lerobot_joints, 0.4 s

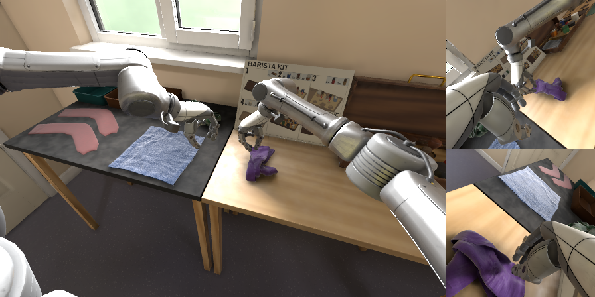R joints 79 12 -59 55 88 -76 -42, 718 88 47, 2 -22 -98, -9 97 -22, 6, tips 17 40 134, 25 61 135, 7 62 135, -11 43 71. L joints 80 85 -75 121 -105 43 -144, 556 214 177, 13 -8 -99, -87 48 -15, 34, tips 14 -26 134, 25 -76 135, 7 -76 135, -11 -43 71. Torso joints 642. Base. Head 17 41. Camera 136 27 548, 71 22 -66, 29 -96 0
{"right_j1.pos": 79.1, "right_j2.pos": 11.7, "right_j3.pos": -59.0, "right_j4.pos": 54.7, "right_j5.pos": 87.6, "right_j6.pos": -75.8, "right_j7.pos": -42.1, "right_grip.pos": 5, "right_thumb_x.pos": 16.7, "right_thumb_y.pos": 39.7, "right_thumb_z.pos": 134.4, "right_index_x.pos": 25.2, "right_index_y.pos": 61.2, "right_index_z.pos": 135.4, "right_middle_x.pos": 6.8, "right_middle_y.pos": 61.7, "right_middle_z.pos": 135.3, "right_ring_x.pos": -10.6, "right_ring_y.pos": 43.1, "right_ring_z.pos": 71.1, "left_j1.pos": 79.7, "left_j2.pos": 85.0, "left_j3.pos": -74.8, "left_j4.pos": 121.0, "left_j5.pos": -105.2, "left_j6.pos": 42.7, "left_j7.pos": -144.0, "left_grip.pos": 33, "left_thumb_x.pos": 14.5, "left_thumb_y.pos": -25.8, "left_thumb_z.pos": 134.2, "left_index_x.pos": 25.4, "left_index_y.pos": -76.2, "left_index_z.pos": 135.1, "left_middle_x.pos": 6.9, "left_middle_y.pos": -75.9, "left_middle_z.pos": 135.2, "left_ring_x.pos": -10.7, "left_ring_y.pos": -43.3, "left_ring_z.pos": 70.9, "t1.pos": 642.2, "forward.pos": 0.0, "left.pos": 0.0, "turn_left.pos": 0.0, "pan.pos": 17.1, "tilt.pos": 41.3}

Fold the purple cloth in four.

{"right_j1.pos": 77.3, "right_j2.pos": 14.8, "right_j3.pos": -55.6, "right_j4.pos": 60.5, "right_j5.pos": 89.9, "right_j6.pos": -75.3, "right_j7.pos": -42.2, "right_grip.pos": 13, "right_thumb_x.pos": 16.5, "right_thumb_y.pos": 36.1, "right_thumb_z.pos": 134.5, "right_index_x.pos": 25.4, "right_index_y.pos": 64.9, "right_index_z.pos": 135.4, "right_middle_x.pos": 6.7, "right_middle_y.pos": 64.4, "right_middle_z.pos": 135.3, "right_ring_x.pos": -10.6, "right_ring_y.pos": 43.1, "right_ring_z.pos": 71.2, "left_j1.pos": 79.7, "left_j2.pos": 85.0, "left_j3.pos": -74.8, "left_j4.pos": 121.0, "left_j5.pos": -105.2, "left_j6.pos": 42.7, "left_j7.pos": -144.0, "left_grip.pos": 33, "left_thumb_x.pos": 14.8, "left_thumb_y.pos": -25.6, "left_thumb_z.pos": 134.2, "left_index_x.pos": 25.3, "left_index_y.pos": -75.5, "left_index_z.pos": 135.1, "left_middle_x.pos": 6.9, "left_middle_y.pos": -76.0, "left_middle_z.pos": 135.2, "left_ring_x.pos": -10.7, "left_ring_y.pos": -43.3, "left_ring_z.pos": 71.0, "t1.pos": 642.2, "forward.pos": 0.0, "left.pos": -0.1, "turn_left.pos": 0.0, "pan.pos": 17.1, "tilt.pos": 41.3}
